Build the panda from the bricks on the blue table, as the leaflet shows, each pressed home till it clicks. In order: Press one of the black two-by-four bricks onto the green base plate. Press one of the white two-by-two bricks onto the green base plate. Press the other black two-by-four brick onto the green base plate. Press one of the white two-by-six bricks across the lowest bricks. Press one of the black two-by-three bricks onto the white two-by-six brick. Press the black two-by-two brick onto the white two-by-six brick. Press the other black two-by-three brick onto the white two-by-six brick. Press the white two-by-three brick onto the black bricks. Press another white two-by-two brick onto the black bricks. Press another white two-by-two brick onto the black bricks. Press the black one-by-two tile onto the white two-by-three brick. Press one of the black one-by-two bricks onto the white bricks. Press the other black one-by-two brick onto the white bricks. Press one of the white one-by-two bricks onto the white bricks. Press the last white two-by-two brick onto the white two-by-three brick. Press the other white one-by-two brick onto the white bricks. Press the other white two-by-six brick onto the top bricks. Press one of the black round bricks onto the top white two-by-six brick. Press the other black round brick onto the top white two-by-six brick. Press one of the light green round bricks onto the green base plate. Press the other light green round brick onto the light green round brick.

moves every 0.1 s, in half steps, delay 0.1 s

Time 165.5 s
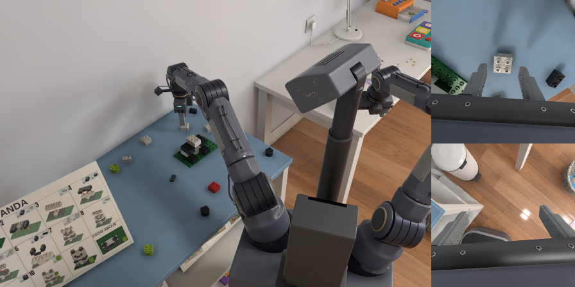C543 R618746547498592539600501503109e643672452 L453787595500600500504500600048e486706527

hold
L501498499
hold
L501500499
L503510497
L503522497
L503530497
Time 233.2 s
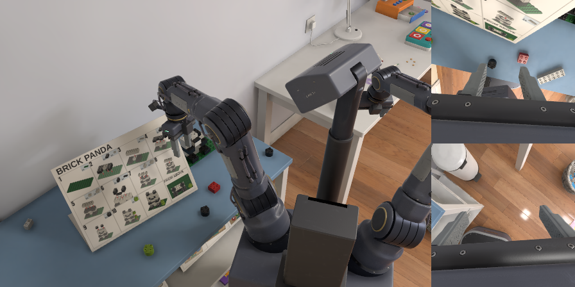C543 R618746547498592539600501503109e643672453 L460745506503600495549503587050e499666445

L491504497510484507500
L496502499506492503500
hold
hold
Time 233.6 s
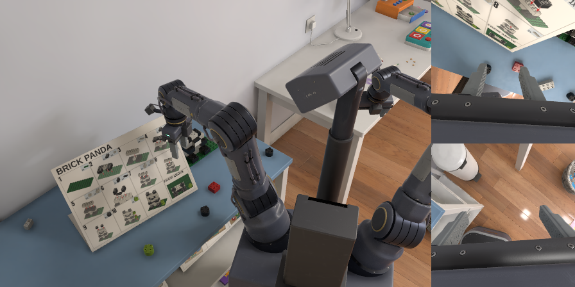C543 R618746547498592539600501503109e643672453 L459746506500600500542500591050e501666443

L501500499
hold
B495503501
B486508504
B476513508
B466518512
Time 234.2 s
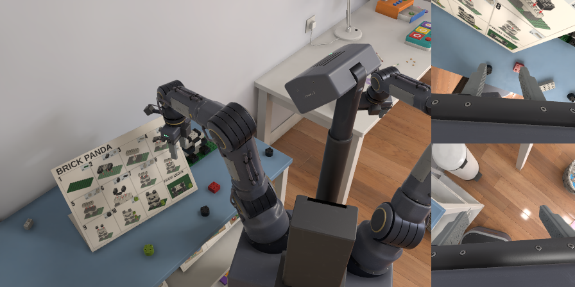C543 R616747546498592539600501503109e641671451 L457746504500600500542500591050e499666441

B459522515
B451526517
B445529519
B442531520
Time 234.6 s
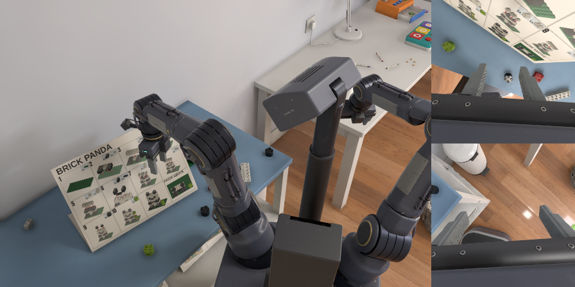C543 R598747535496592539600501507109e626671441 L440746486500600500538500593050e485666425

B438533522
B439532521
B439533521
B444530520
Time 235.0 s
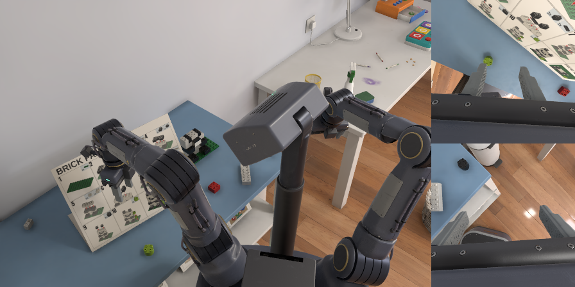C543 R571747517494592538599501513109e606672425 L417746458500600500532500595050e466666400

B447528519
B454524516
B462520513
B470516510
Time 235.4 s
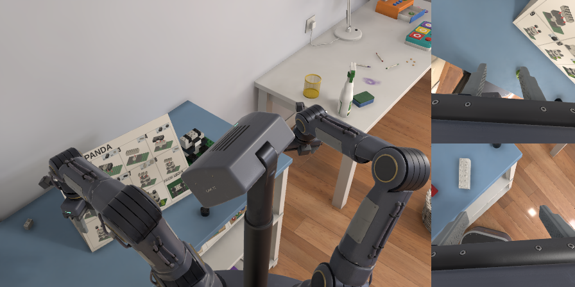C543 R549746499492592538598500519109e588671410 L398746433500600500527500596050e450666378

B480511507
B491505504
hold
hold
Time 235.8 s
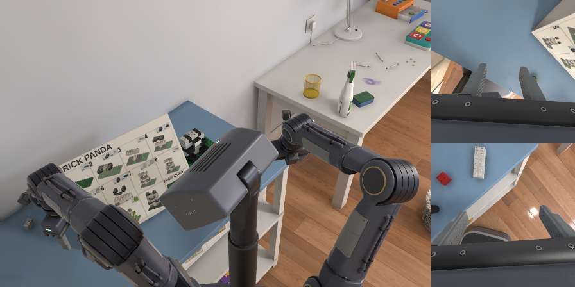C543 R540746491492592538598500521109e582671403 L391746422500600500525500597050e444666368

hold
hold
hold
hold
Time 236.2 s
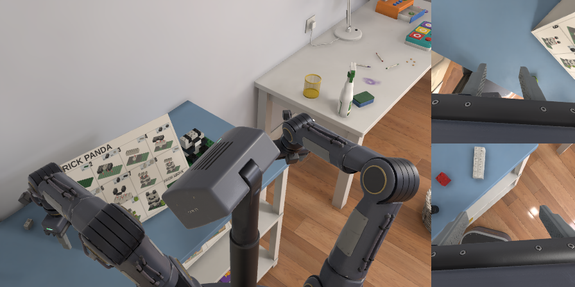C543 R540746492491592538598501521109e582672404 L391746422500600500525500597050e444666368

L490506507
L475514517
L455526534
L438534548
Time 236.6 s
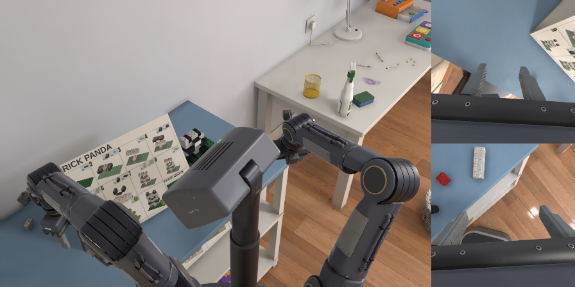C543 R540746492491592538598501521109e582672404 L389748424500600500525500597050e442666371

L422544559
L412550566
L410550567
L410550567
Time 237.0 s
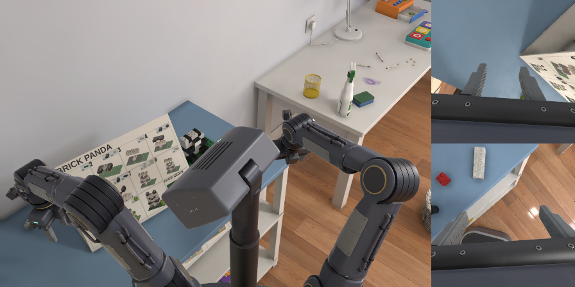C543 R540746492491592538598501521109e582671404 L373756436501600500525500597050e429668390

L410550567
L410552567
L410550567
L410550567
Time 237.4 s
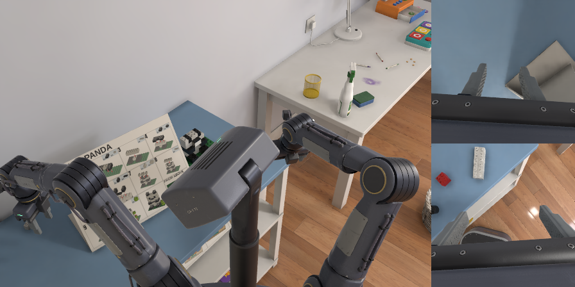C543 R540746492491592538598501521109e582671403 L352769452501600499525501597050e411682416

L410552567
L410554567501502502500
L420550561
L435544550
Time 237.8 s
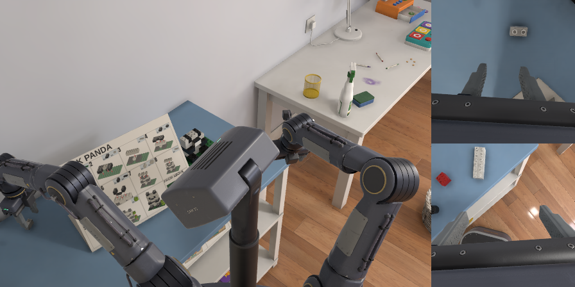C543 R540746492491592538598501521109e582671403 L336779465500600499526501597050e400698427

L457534533
L477524516
L489512505
hold
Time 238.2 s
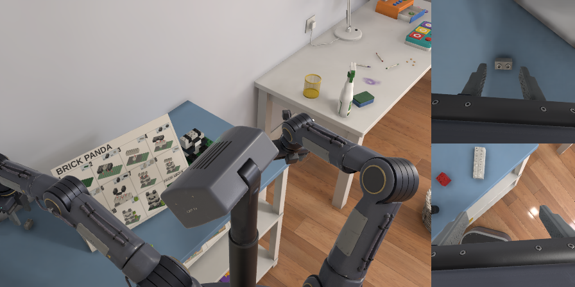C543 R540746492491592538598501521109e582671403 L326787473500600499526501597050e392716433

hold
hold
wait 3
L500496497
hold
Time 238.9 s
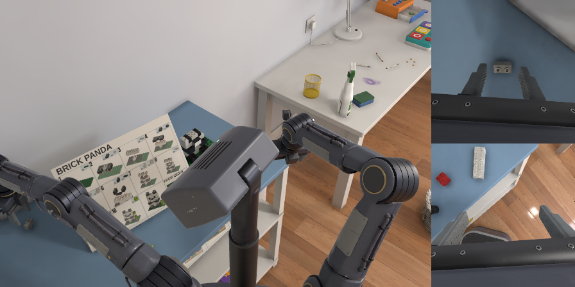C543 R540746492491592538598501521109e582671403 L325787473500600500526500597050e392717433

hold
L503496498
hold
L508502497502496499500
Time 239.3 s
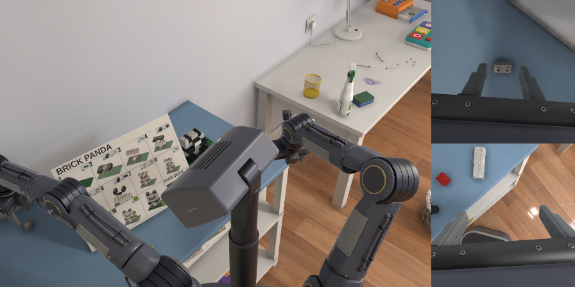C543 R540746492491592538598501521109e582671403 L325787473500600500526500597050e392717433

L518512495502490499500
L523520494501488502500
L518528495
L508532494500496500500
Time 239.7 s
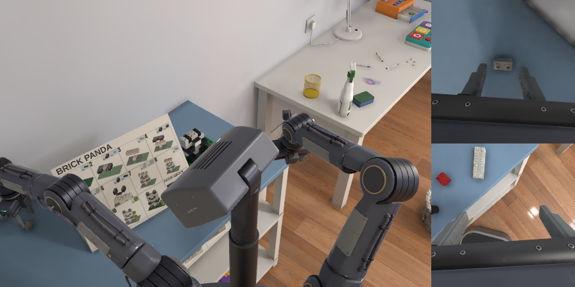C543 R540746492491592538598501521109e582671403 L328790472500600500520500598050e393713433

L502532496
L502520499500500500500
L502508499
L502498499500500500460
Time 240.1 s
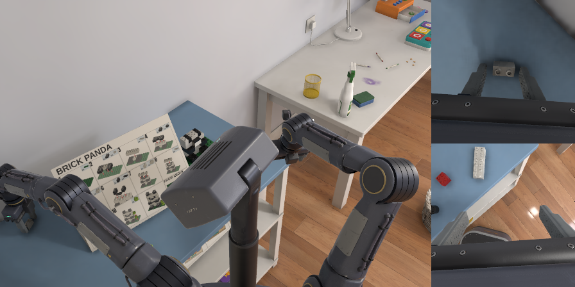C543 R540746492491592538598501521109e582671403 L329796472500600500519500598050e393715433

L500498497500500500460
L502498499500500500460
hold
L502496499500500500464
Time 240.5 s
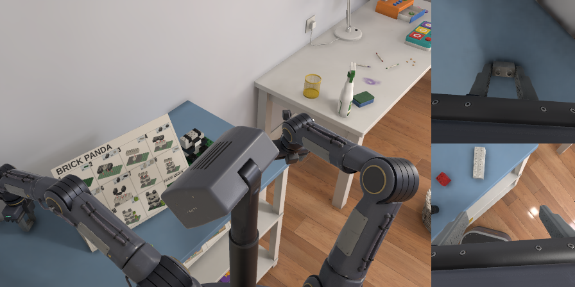C543 R540746492491592538598501521109e582671403 L329797472500600500519500598031e393715433

hold
L502488496
L504474495501498502500
L513454484501494502500
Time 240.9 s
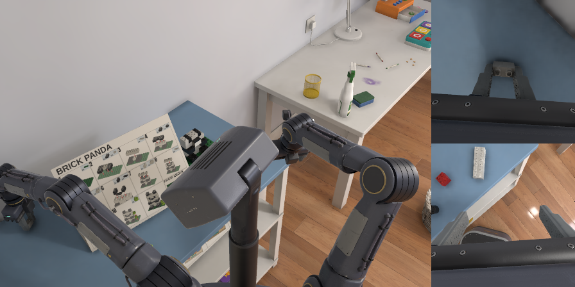C543 R540746492491592538598501521109e582671403 L329795472500600500519500598030e393715433

L530440462500488500500
L546432441500482500500
L561428423500478500500
L569432418499476498500
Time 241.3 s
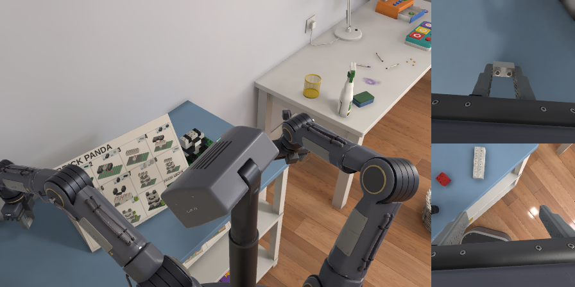C543 R540746492491592538598501521109e582671403 L335783463499600500509500600030e399701428

L573434415499476498500
L579436421499476498500
L587434425499476498500
L593434435499476498500
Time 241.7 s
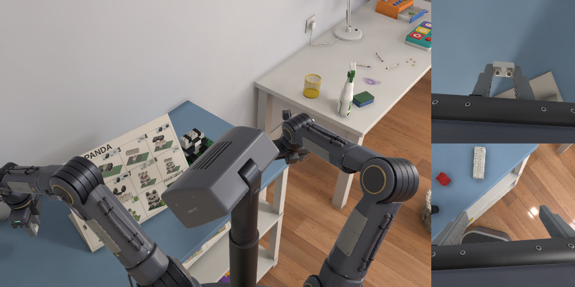C543 R540746492491592538598501521109e582671403 L351770447499600500491500600030e412681415

L597434447499476498500
L604434454500476500500
L607436462500476500500
L604442467499476498500
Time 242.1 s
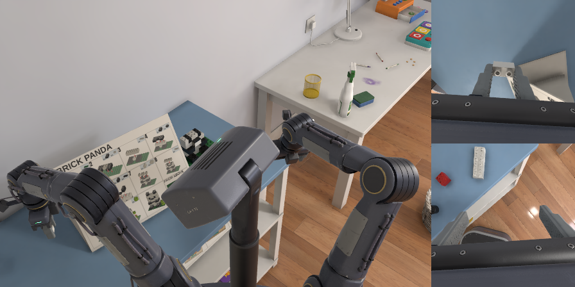C543 R540746492491592538598501521109e582671404 L371757436499600501475499597030e427669394

L594450474499476498500e547492414
L576466479499482498500
L550484485499488498500
L529496492
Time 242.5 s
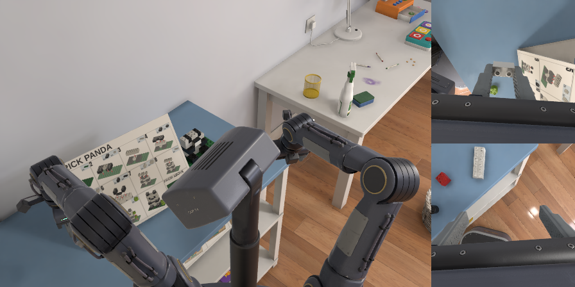C543 R541746492491592538598501521109e582671404 L390748431500600500460500592030e438666373

hold
hold
hold
L500498497
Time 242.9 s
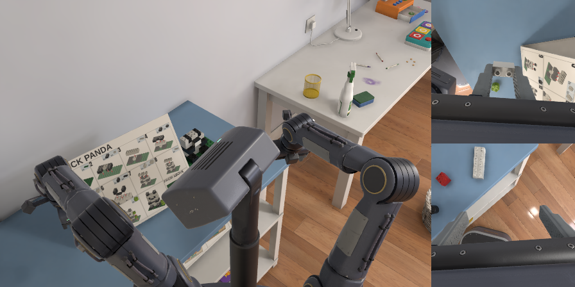C543 R540746492491592538598501521109e582671404 L391748431500600500460500592030e438666372

hold
B503497501
B508493503
L503498500 B514487506
B519481509
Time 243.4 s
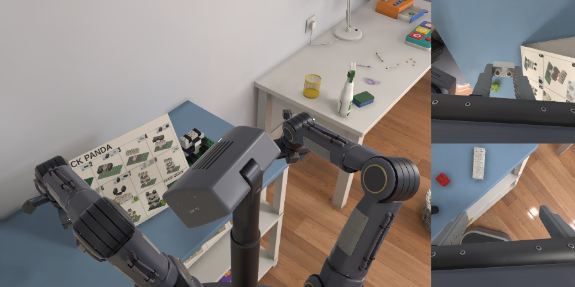C543 R542746494491592538598500521109e584671407 L393748432500600500459500591030e441666374

B524476511
B530471513
B536466515
B540462517
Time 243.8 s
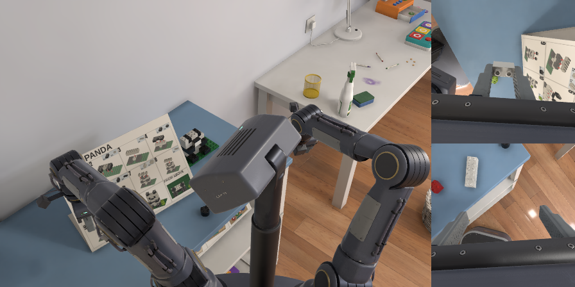C543 R549746505490592538597500525109e596671420 L402748437500600500456500590030e454666383

B543460518
B547455520
B550453521
B552451522
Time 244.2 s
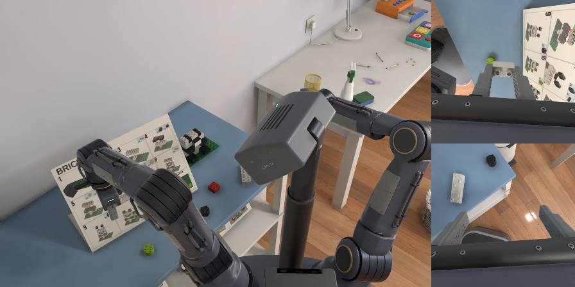C543 R559746521488592537596500529109e608671436 L416748447500600500452500588030e468666393

B553450523
B554449523
B554450523
B554449523
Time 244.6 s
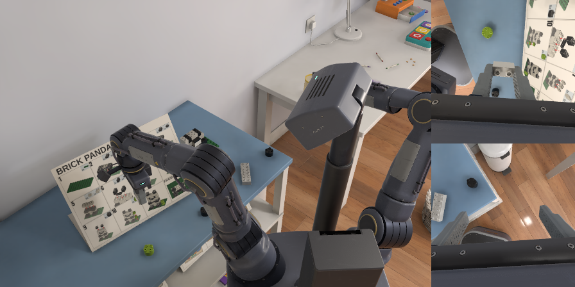C543 R573746544486592536594501535109e627671462 L434748461500600500446500584030e490666410

B552451522
B551452522
B548455520
B546456519
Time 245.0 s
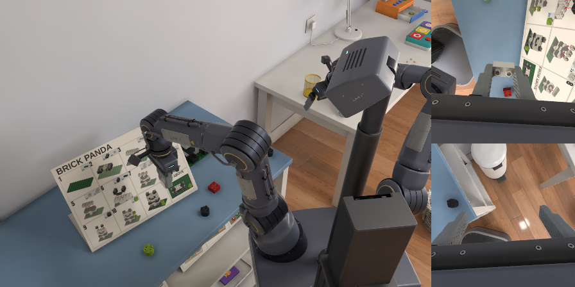C543 R584746568483592535591501541109e643671490 L452748476500600500441500581030e510666429

B543459518
B539463517
B534468515
B529472513
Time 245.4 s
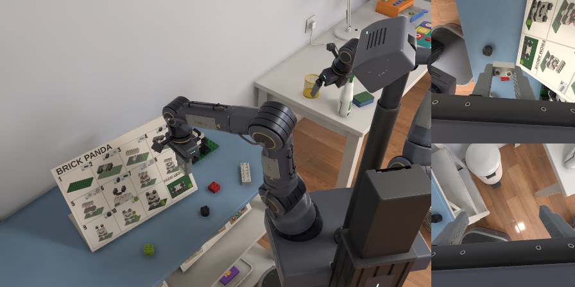C543 R592747588481592534589501546109e655671513 L465748489500600500437500577030e525666445

B524477510
B518483507
B512489505
B506494503
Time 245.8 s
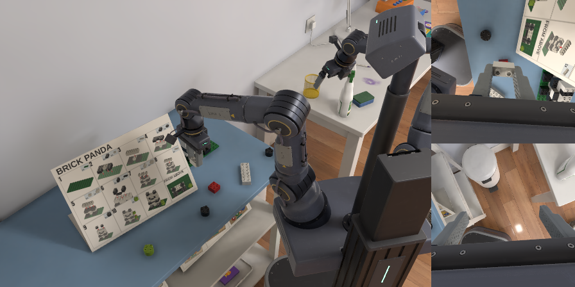C543 R596746599480592534587501549109e662671527 L472748496500600500434500575030e534666454

hold
hold
hold
hold
